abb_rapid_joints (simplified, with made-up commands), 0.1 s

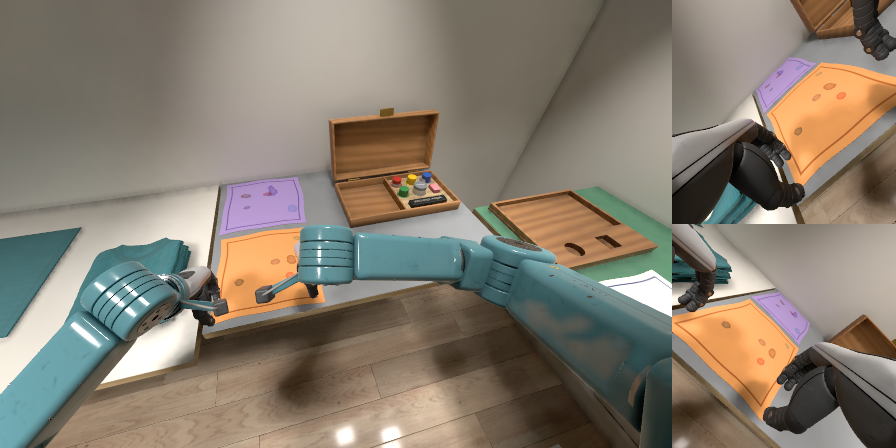R joints 67 22 -72 118 27 -102 77, 472 -43 82, -2 -1 -100, 100 1 -2, 36, tips 16 22 124, 21 72 125, 5 73 125. L joints 39 31 -41 123 19 -98 49, 479 158 53, -5 0 -100, -100 0 5, 36, tips 15 -21 124, 21 -72 125, 4 -73 125. Torso joints 244. Base. Head -14 43. Camera 172 -19 523, 70 -18 -69, -25 -97 0
T_ROB_R: MoveAbsJ [67.0,21.6,-72.1,117.5,26.7,-102.0,76.9], v10, fine, tool0;
T_ROB_R: g_MoveTo 36.0;
T_ROB_R: Set_thumb [15.6,21.5,124.3];
T_ROB_R: Set_index [20.8,72.2,125.5];
T_ROB_R: Set_middle [4.6,72.8,125.1];
T_ROB_L: MoveAbsJ [39.4,30.6,-41.0,123.4,19.0,-97.8,49.3], v10, fine, tool0;
T_ROB_L: g_MoveTo 36.4;
T_ROB_L: Set_thumb [15.3,-21.1,124.2];
T_ROB_L: Set_index [21.0,-72.5,125.5];
T_ROB_L: Set_middle [4.2,-72.5,125.2];
Set_torso [244.1];
Set_base [0.0,0.0,0.0];
Set_head [-14.3,43.5];

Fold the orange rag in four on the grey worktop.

T_ROB_R: MoveAbsJ [67.0,21.5,-72.1,117.6,26.7,-102.2,76.9], v40, fine, tool0;
T_ROB_R: g_MoveTo 35.7;
T_ROB_R: Set_thumb [15.4,21.6,124.3];
T_ROB_R: Set_middle [4.6,72.9,125.0];
T_ROB_L: MoveAbsJ [39.4,30.7,-40.9,123.5,19.0,-97.9,49.3], v40, fine, tool0;
T_ROB_L: g_MoveTo 36.6;
T_ROB_L: Set_thumb [15.5,-21.0,124.2];
T_ROB_L: Set_index [21.0,-72.7,125.7];
T_ROB_L: Set_middle [4.2,-72.6,125.2];
Set_base [1.6,-1.1,0.0];
